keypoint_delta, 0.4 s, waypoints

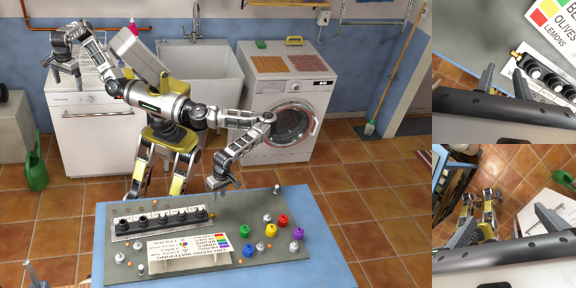R -565 898 1382, 0 100 0, -90 0 44, 110. L 105 1181 1043, 0 100 -1, -82 0 -57, 35. Base. Camera 1316, 5 65 76, 100 -8 0

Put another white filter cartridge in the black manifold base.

R500500500 L629510568504499495495499506
